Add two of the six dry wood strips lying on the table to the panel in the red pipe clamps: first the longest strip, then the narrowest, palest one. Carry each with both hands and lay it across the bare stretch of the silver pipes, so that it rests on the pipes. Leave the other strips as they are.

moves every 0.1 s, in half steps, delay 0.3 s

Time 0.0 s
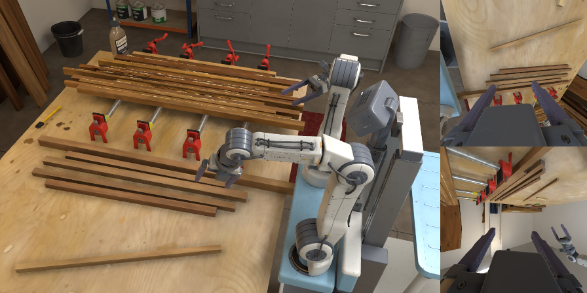C543 R565742574409525466532488406080e601689537 L496732458473591532404470502080e585688434

hold
R500496500 L500496500
R500488500e500488500 L500488500e500488500
R500476500e500476500 L500476500e500476500
R500464500e501462502 L500462500e500460500
R500452500e500452500 L500450500e500452500
R500438500e498446497 L500438500e498446501
R500432500e497444495 L500434500e498444501
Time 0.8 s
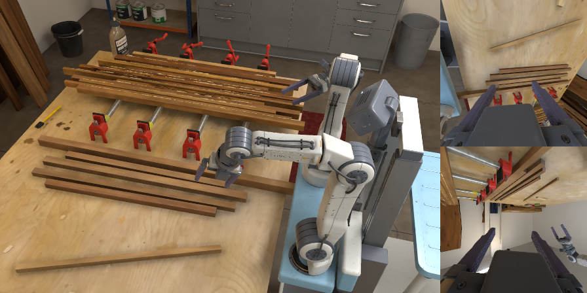C543 R565740574409525466532488406080e601687537 L496730458473591532404470502080e585687434

R500436500e498444497 L500438500e500444500
R500440500e499444498 L500442500e500444500
R500444500e500444500 L500442500e500444500
R500442500e500444500 L500442500e500444500
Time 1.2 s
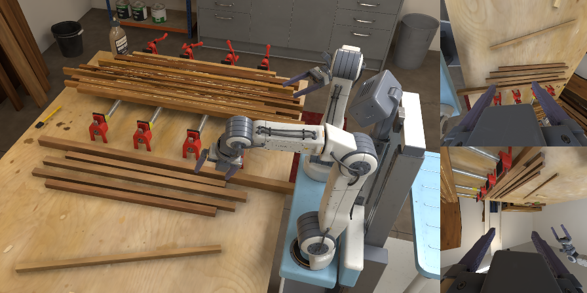C543 R565730574409525466532488406080e601677536 L496720458473591532404471502080e585677434

R500446500e500444500 L500446500e500444500
R500444500e500444500 L500446500e500444500
R500444500e500444500 L500444500e500444500
R502444499e500444500 L500442500e500444500
